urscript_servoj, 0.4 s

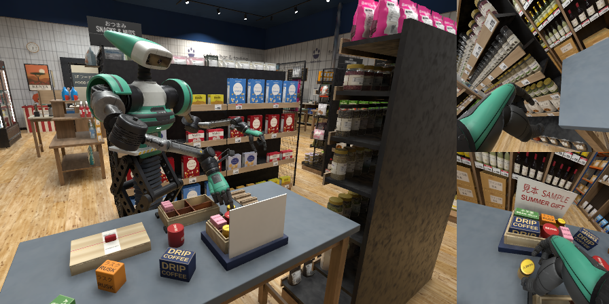R joints 72 27 -106 96 29 -80 142, 502 -70 73, 24 23 -94, 67 -74 -1, 32, tips 15 14 124, 15 79 126, 6 44 75, -10 40 66, -21 39 60. L joints -25 46 25 119 46 -44 6, 445 416 187, 35 0 -94, -94 2 -35, 27, tips 15 -18 125, 15 -76 126, 6 -43 74, -10 -40 66, -21 -39 59. Torso joints 391. Base. Camera 892 -828 518, -45 85 -26, 88 47 1
servoj([1.2650, 0.4777, -1.8477, 1.6818, 0.5029, -1.3910, 2.4728]) # right
rq_move(169) # right
set_thumb([0.015, 0.014, 0.124]) # right
set_index([0.015, 0.079, 0.126]) # right
set_middle([0.006, 0.044, 0.075]) # right
set_ring([-0.010, 0.040, 0.066]) # right
set_little([-0.021, 0.039, 0.060]) # right
servoj([-0.4415, 0.8010, 0.4328, 2.0766, 0.7970, -0.7633, 0.1101]) # left
rq_move(183) # left
set_thumb([0.015, -0.018, 0.125]) # left
set_index([0.015, -0.076, 0.126]) # left
set_middle([0.006, -0.043, 0.074]) # left
set_ring([-0.010, -0.040, 0.066]) # left
set_little([-0.021, -0.039, 0.059]) # left
set_torso([0.391])
set_base([0.000, 0.000, 0.0000])

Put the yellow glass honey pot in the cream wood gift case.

servoj([1.2370, 0.4634, -1.8539, 1.6470, 0.4790, -1.3701, 2.4826]) # right
set_index([0.015, 0.080, 0.126]) # right
set_ring([-0.010, 0.040, 0.067]) # right
servoj([-0.4408, 0.8010, 0.4315, 2.0756, 0.7966, -0.7625, 0.1099]) # left
set_thumb([0.015, -0.017, 0.125]) # left
set_base([0.000, 0.000, 0.0002])
